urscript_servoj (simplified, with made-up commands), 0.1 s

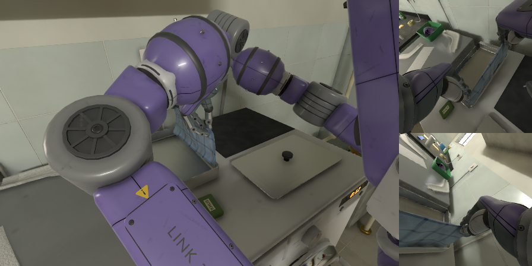R joints 144 8 -71 43 98 -60 -32, 742 55 145, 34 16 -93, 40 87 30, 0, tips 15 38 126, 21 54 127, 3 50 126, -13 47 121. L joints 162 23 -85 87 98 -114 130, 542 57 145, 0 -34 -94, -43 -85 31, 0, tips 14 -40 125, 21 -52 126, 4 -51 125, -13 -47 122. Torso joints 188. Base. Camera 161 283 376, 77 -42 -49, -50 -86 -5
right: servoj([2.5081, 0.1366, -1.2338, 0.7553, 1.7164, -1.0429, -0.5651])
right: rq_move(255)
right: set_thumb([0.015, 0.038, 0.126])
right: set_index([0.021, 0.054, 0.127])
right: set_middle([0.003, 0.050, 0.126])
right: set_ring([-0.013, 0.047, 0.121])
left: servoj([2.8224, 0.3976, -1.4881, 1.5186, 1.7176, -1.9918, 2.2709])
left: rq_move(255)
left: set_thumb([0.014, -0.040, 0.125])
left: set_index([0.021, -0.052, 0.126])
left: set_middle([0.004, -0.051, 0.125])
left: set_ring([-0.013, -0.047, 0.122])
set_torso([0.188])
set_base([0.000, 0.000, 0.0000])

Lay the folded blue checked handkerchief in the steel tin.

right: servoj([2.4725, 0.1620, -1.2390, 0.8104, 1.6962, -1.0149, -0.5467])
right: set_thumb([0.016, 0.052, 0.122])
right: set_index([0.021, 0.045, 0.123])
right: set_middle([0.004, 0.044, 0.124])
left: servoj([2.7931, 0.4109, -1.4939, 1.5638, 1.7046, -1.9697, 2.2999])
left: set_thumb([0.015, -0.049, 0.122])
left: set_index([0.020, -0.044, 0.123])
left: set_middle([0.004, -0.050, 0.124])
left: set_ring([-0.013, -0.048, 0.122])
